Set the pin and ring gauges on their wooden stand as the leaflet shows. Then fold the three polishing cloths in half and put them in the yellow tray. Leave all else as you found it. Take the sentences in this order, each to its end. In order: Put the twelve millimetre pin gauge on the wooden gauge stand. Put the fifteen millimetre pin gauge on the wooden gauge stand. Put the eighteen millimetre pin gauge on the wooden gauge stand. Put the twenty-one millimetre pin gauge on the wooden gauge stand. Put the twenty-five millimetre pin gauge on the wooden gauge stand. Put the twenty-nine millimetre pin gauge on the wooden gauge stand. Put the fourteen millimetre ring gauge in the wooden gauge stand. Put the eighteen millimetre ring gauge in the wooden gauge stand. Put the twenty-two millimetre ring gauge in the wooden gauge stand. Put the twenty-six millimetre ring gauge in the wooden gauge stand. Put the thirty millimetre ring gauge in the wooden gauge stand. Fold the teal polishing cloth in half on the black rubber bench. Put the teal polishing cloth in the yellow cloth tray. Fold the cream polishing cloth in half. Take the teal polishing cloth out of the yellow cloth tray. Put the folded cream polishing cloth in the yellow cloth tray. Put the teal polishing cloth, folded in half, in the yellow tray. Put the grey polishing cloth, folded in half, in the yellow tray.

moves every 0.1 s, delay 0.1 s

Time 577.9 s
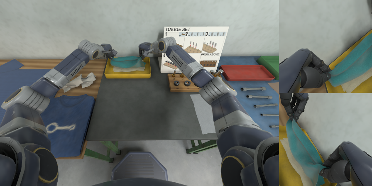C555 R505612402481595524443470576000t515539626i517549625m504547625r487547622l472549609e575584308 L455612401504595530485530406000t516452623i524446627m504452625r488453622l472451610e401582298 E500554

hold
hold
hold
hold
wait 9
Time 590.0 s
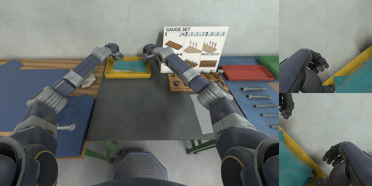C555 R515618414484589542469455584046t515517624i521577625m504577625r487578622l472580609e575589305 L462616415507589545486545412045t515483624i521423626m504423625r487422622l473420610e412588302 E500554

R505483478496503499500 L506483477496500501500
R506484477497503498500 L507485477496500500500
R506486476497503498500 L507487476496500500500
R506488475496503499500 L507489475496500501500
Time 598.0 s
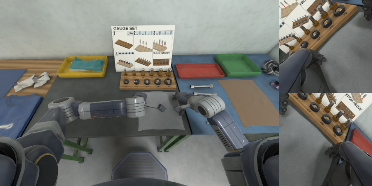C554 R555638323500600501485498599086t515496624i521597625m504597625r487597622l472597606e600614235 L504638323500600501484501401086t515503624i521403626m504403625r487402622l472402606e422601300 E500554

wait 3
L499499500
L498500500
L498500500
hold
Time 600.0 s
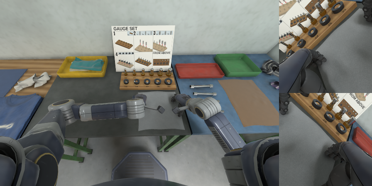C554 R555642323500600501485499599085t514497624i521597625m504597625r487597622l472597606e599615234 L504642324500600501484501401086t515504624i521403626m504403625r487402622l472402606e422603299 E500554

R500503500500500500500 Lm501499500
hold
Rt501505500i500496500m500496500r500497500l500496502 Lt500495500i500503499m500504500r500504500l500502501
R500502499t501513500i500488500m500488500r500489500l500489503 Lt500487500i500511499m500513500r500512500l500509503
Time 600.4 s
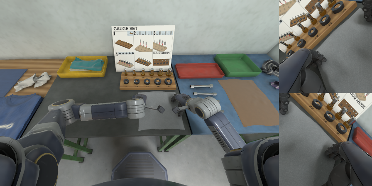C554 R555642324500600501485499599086t514496624i521597625m504597625r487597622l472597606e599615234 L505642324500600501484501401086t515504624i521403626m504403625r487402622l472402606e422603299 E500554

Ri500488500r500489500l500489503 Li500511500l500510503
Rt501513501i500490500m500487501r500489500l500495501 Lt501486500i500506500m500501500r500510500l500508502
Rt500500501m500495500r500495500l500500499 Lt501497500m500500501r500504500l500504501
Rm500495500r500497500l499503498 Lt501489501i500506500m500503501r500503500l500503500
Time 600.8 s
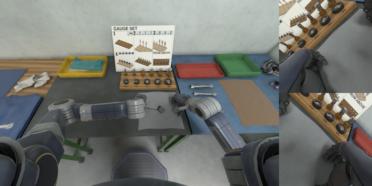C554 R555642323500600501485499599068t515503624i521583625m504588625r487584622l473583611e599615234 L505642324500600501484501401072t514498624i521413625m504408625r487415622l472413609e422603299 E500554

Rt501506500m500499500r500497500l499499498 Lt501480500i500511500m500507500
Rt501516500i500494500m500499500 Lt502473499i499513499m500509500
Rt501525498i500490499m500497499 Lt502473498i499510499m501509500r500502500l500501500
Rt502527498i500489499m500494500r500498500l500500499 Lt502474497i500509499m501509500r500505500l500504500
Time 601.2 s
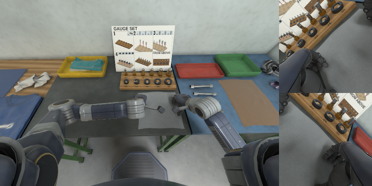C554 R555642323500600501485499599062t515505625i521579626m504586625r487581622l473581609e599615235 L505642324500600500484501401056t514490624i521425625m504413625r487417622l472415609e422603300 E500554

Rt502526496i500491498m500493499r500496500l500497500 Lt502477496i500509499m500510499r500508500l500508500
Rt502524495i500490498m500491499r500491500l500492500 Lt502483496i500510499m500512499r500509500l500510500
Rt502520496i500490499m500490499r500490500l500491500 Lt501489497i500509498m500512499r500509500l500509500
Rt499489502i500500502m500495501r500494500l500494500 Lt501493499i500507499m500511500r500508500l500507500
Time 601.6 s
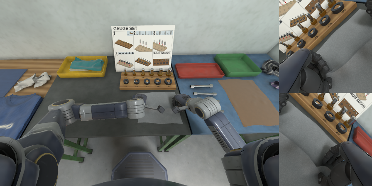C554 R555642323500600501485499599023t516533621i521565623m504576624r487575622l472576609e599615234 L505642324500600502484502401020t516464620i521436624m504421624r487426622l472425609e422603299 E500554

Rt499487504i500505502m500494502r500496500l500496500 Lt500495499i500505499m500511500r500506500l500506500
Rt499499501i500501500m500499500r500496500l500496500 Lt500496499i500505499m500511499r500505500l500505500
Rt501514497i500494498m500497499 Lt500495499i500505500m500511499r500505500l500505500
Rt502521494i500489497m500495498 Li500505500m500510499r500504500l500504500
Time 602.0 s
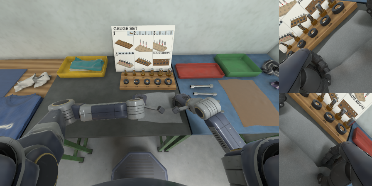C554 R555642323500600502485498599027t515528623i521566624m504574625r487568622l472570609e599615233 L505642324500600502484502401008t517458619i521443622m504428624r488434622l472433609e422603299 E500554

Rl500499500 Lt500495498i500505499r500504500l500504500
Ri500494499m500495500r500498500l500498500 Lt500498500i500504499r500504500l500504500
Rt500505499m500495500r500497500l500497500 Lt499502501i500501500
Rt500504499 Lt499505502i500500501m500505500
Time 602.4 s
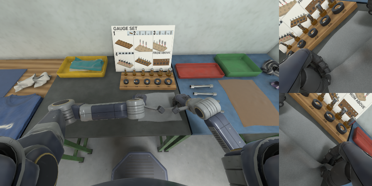C554 R555642323500600502485498599005t517544619i521558623m504571624r487566622l472568609e599615233 L505642324500600502484502401006t517458620i521444623m504431625r488440622l472438609e422603299 E500554

Rt500502501r500497500l500497500 Lt499506502i500499501r500501500l500501500
Rt499498502i499498500m500498500r500497500l500497500 Lt499506502i500498501m500504500r500501500
Rt499495502i500499500 Lt500505502i500497501l500501500
Rt499494502i500500501m500499501r500498500l500498500 Lt499509502i500488501m500503500r500492500l500492500
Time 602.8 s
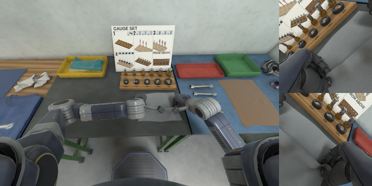C554 R555642323500600502485498599006t516543621i521558624m504569624r487562622l472564609e599615233 L505642324500600502484502401012t515465623i521444624m504431625r488441622l472439609e422603299 E500554

Rt500494502i500501501 Li500486502r500492500
Rt500495502i500502501 Lt500509501i500486501m500504500l501493500
Rr500499500l500499500 Lt500507501i500487502m500506500
Rt500496501
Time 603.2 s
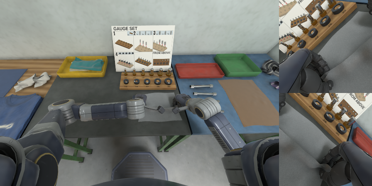C554 R555642323500600502485498599011t516538623i521559625m504569625r487561622l472562609e599615233 L505642324501600502484502401025t515472624i521435624m504429626r488433622l472431609e422603299 E500554

Li500492502m500508499
Rr500499500
Rt500496501 Lm501508499
Li500496501m501509499
Rt500495501 Lt501501501m501509498
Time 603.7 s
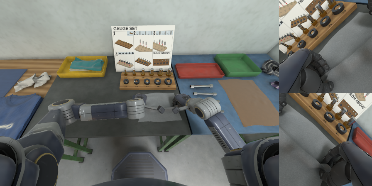C554 R555642323500600502485498599012t516537623i521559625m504568625r487559622l472562609e599615233 L505641324501600502484502401029t515475624i521430626m504431626r488433622l473431609e422603299 E500554

Li500498501m501509498
Lt501500500i500499500m501509497
Li499500500m501509497
Ri500501500 Lt501501500i499501500m500506498
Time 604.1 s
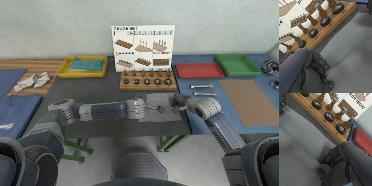C554 R555642323500600502485498599013t516536623i521559625m504568625r487559622l472562609e599615233 L505642324500600502484502401025t515473625i521429626m505437625r488433622l473431609e422603299 E500554

Li499502500
Li499503500m500501500
Ri500501501 Lt501496500i500508499m500505500r500506500l500505500
R500501500501500500500t499494502i500503501r500503500l500502500 Lt500495500m500503501
R500501502503500500500t499491502i500507501r500507500l500506500 L498504498i500504499r500506500l500505500
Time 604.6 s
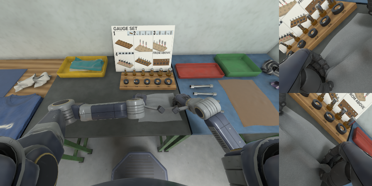C554 R555642323500600502485498599013t516536623i521560625m504568625r487559622l472562609e599615233 L505642324501600502484502401023t515473624i521430626m505441624r487434622l473432609e422603299 E500554

R499500504505500499500t500490501i500509500r500509500l501509500 L499503498t500494500m500503501r500506500l500505500
R499499505506500499500t499490501i500506500 Lt500494500m500504501r500506500l500505500
R499499505505500500500t499492501m500501500e503496496 Lt500494500m500504500r500506500l500505500
R499499503504500500500t499494501l500501500e507493498 Lt500492499m500506500r500506500l500505500
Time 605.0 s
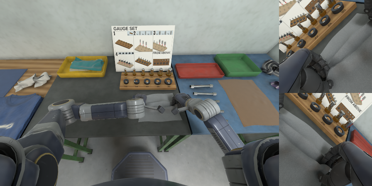C554 R555641326500600508485492598025t516528624i521568625m504568625r487568622l473570609e598616232 L505641324500600501484501401016t515470625i521434625m504444626r487443622l473439609e422603299 E500554

R500500502504500500500t499496500e508493498 Lt500491499m500506499r500506500l500505500
R500500501504500500500t499497500e507494496 L499504500t500490499m500506500r500506499l500505500
R500501500504500500500t499499500e506493494 Lt500490499m500506499r500505499l500505500
R500501500505500500500e506493493 Lt501489498l500505500
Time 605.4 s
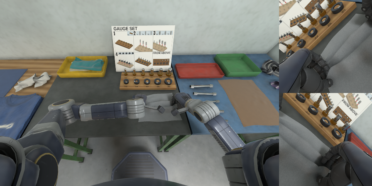C554 R554641327500599514485486598031t515523624i521568625m504569625r487569622l473571609e601613231 L505641324500600501484501401011t514467626i521434625m504449626r487450622l472445609e422603299 E500554

R500501500504500500500t500505499i500497499m500499500r500495500l500495500e506493494 Lt501489498m500501499l500504500
Rt500512498i500494499m500498500e506494498 Lt501489498
R500502501500500500500t501518496i500492498m500496499 Lt501492498m500502499r500496500l500498500
R500501501497500500500t500501500i500501500m500499500 Lt502484495i500505499m500505498l500496500
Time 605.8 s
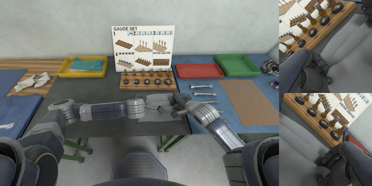C554 R554641327500598519485481597026t515526624i521565625m504568625r487565622l473567609e604610230 L505642324500600501484501401006t514464626i521434625m504451626r487453621l472450609e422603300 E500554

R500501502494500500500t500493502i500506501m500502501r500505500l500505500 Lt503476491i500509498m500507497l500497500
R500502502492500500500 Lt503471488i499511497m501508496
R500502501491500500500 Li499508497
R500503500492500499500t500493501
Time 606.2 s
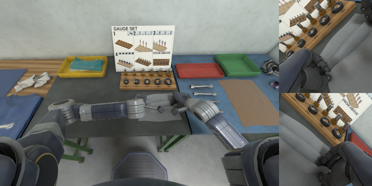C554 R554642328500599511485489598023t515530623i521568625m504568626r487568622l473570609e605610235 L505642324500600501484501401000t518455624i521440624m503453625r487449621l472447609e422603299 E500554

R499503500494500500500
R499503499495500500500t499491501
hold
Rt499493501
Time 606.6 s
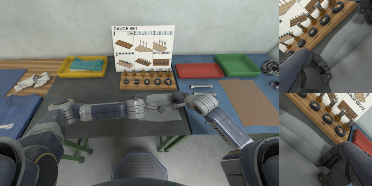C554 R554642328500600502485498599026t515527624i521568625m504569625r487569622l473571609e606609241 L504642324500600501484501401000t518454623i520439624m504453625r487449621l472447609e422603299 E500554

hold
Rt500495501m500499499
Rt500500501i500498500m500497500r500498500l500498500
R500502500t501507499i500496499m500497499r500494500l500494500
R500502501499500500500t502516496i500492498m500495499
R499502502t502524493i500489497m500494498r500495500l500495500
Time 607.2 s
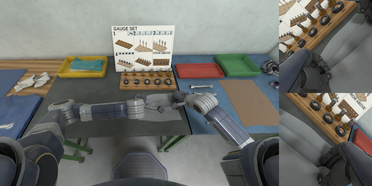C554 R554642328500600501485499599025t515526624i521566625m504567625r487565622l472567609e606609242 L504642324500600501484501401000t518454623i520439624m504453625r487449621l472447609e422603299 E500554

R499502503m500494499
R499501503i499494499m500495499r500497500l500497500
R499500502i499495499m500496499r500497500l500497500
R499500502t501506498i500494499m501496500r500497500l500497500
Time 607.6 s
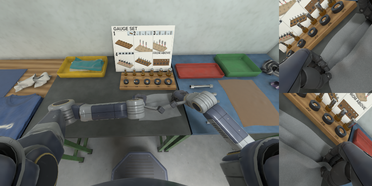C554 R554642330500600500485500599000t516544619i521559623m504561623r487561622l472563609e606609243 L504642324500600501484501401000t518454623i520439624m504453625r487449621l472447609e422603299 E500554

R499500502t501507497i500493498m501496499r500497500l500497500
Rt501508497i500492498m500496499
R500500500m500496499r500497500l500498500
Rt501509497l500498500
Ri499491497m500496499l500498500
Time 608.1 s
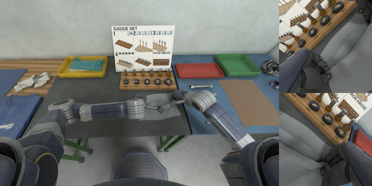C554 R554642330500600500485500599000t516544620i521558624m504558624r487557622l472559609e606609245 L504642324500600501484501401000t518454623i520439624m504453625r487449621l472447609e422603299 E500554

Rt501510496r500499499
Rm500496499r500499499l500499500
Ri500490497m500496499r500499500l500499500
Rt501511496
R500500499m500495499r500499500l500499500
R500498499i500489496 L500500499
R500497498t501512495m501494498r500498500l501498500 L500499499
R499495498t501513495i499488496 L500496499
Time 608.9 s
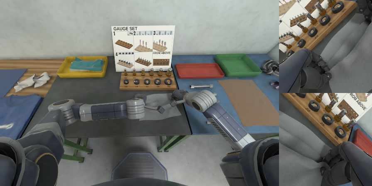C554 R554642330500600500485500599000t516544621i521558625m504557625r487554622l472556609e606609245 L504642324500600501484501401000t519453623i520439624m504453625r487449621l472447609e422603299 E500554

R499493497 L500493499
R499493496l500499500 L499492499e500495504
R500492496r500499500 L499492499e500495504
R500492497i499487495m500494497 L499493499e501496503
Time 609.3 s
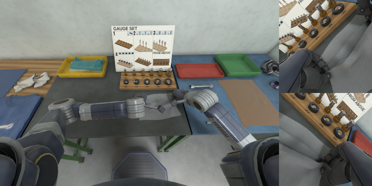C555 R554639329500600500485500599000t517544621i521558625m504557625r487553622l473554609e606609245 L504640324500600501484501401000t519453623i520438624m504453625r487449621l472447609e422602300 E500554

R499493497 L500494499
R499495497 L500495499
R499496498 L499496499
hold
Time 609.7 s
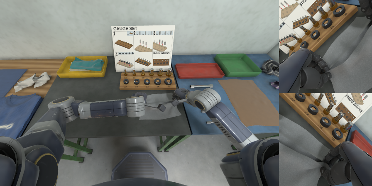C555 R554637328500600500485500599000t516544621i520558625m504557625r487552622l473554609e607608245 L504637323500600501484501401000t519453623i520438624m504453625r487449621l472447609e422601301 E500554

hold
hold
hold
R500496499 L499495500
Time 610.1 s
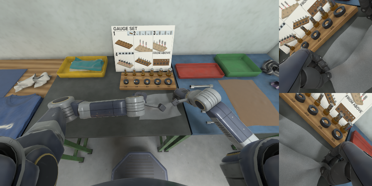C555 R554636328500600500485500599000t516544621i520558625m504557625r487552622l473554609e607608245 L504637323500600501484501401000t519453623i520438624m504453625r487449621l472447609e422600301 E500554

R500492498 L499491501
R499487497 L499487501
R499484496501500500500 L499485501
R498482496 L499482501
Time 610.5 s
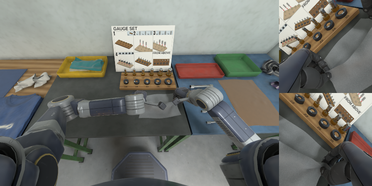C555 R554633328500600500485500599000t516544621i520558625m504556625r487552622l473554609e608607246 L504633324500600501484501401000t519453623i520438624m504453625r487449621l472447609e423599302 E500554

R498481497 L498481502501500500500
R498481497 L498481502e501490507
R498481497501500500500 L497481502
R497481498e506491512 L496480502
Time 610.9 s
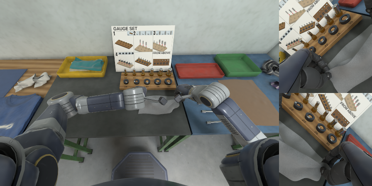C555 R553625327500600501485499599000t516544621i520558625m504556625r487552622l473554609e609605250 L504626325500600502484502401000t519453623i520438624m504453625r487449621l472447609e424596304 E500554

R496481498501500500500 L496481502501500500500
R495481499 L495481502
R494481500501500500500 L495481502501500500500
R493481502 L494481502501500500500
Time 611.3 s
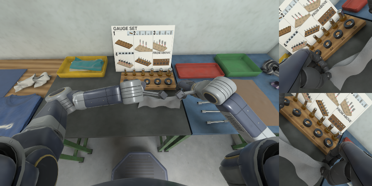C555 R552617326500600503485497599000t516544621i520558625m504556625r487552622l473554609e611601255 L502617327500600503484503401000t519453623i520438624m504453625r487449621l472447609e424592306 E500554

R493482502501500500500 L493482502e496489504
R493483501501500500500 L492483502501500500500
R494485501 L493484501
R495488501501500500500 L495487500501500500500
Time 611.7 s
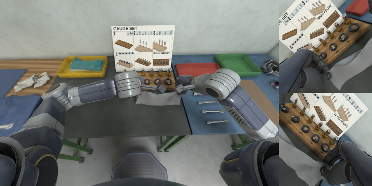C555 R549609328500600504485496599000t516544621i520558625m504556625r487552622l473554609e612597263 L499609328500600504484504401000t519453623i520438624m504453625r487449621l472447609e423588308 E500554

R496490501 L496491500
L498495500
R499498499
hold
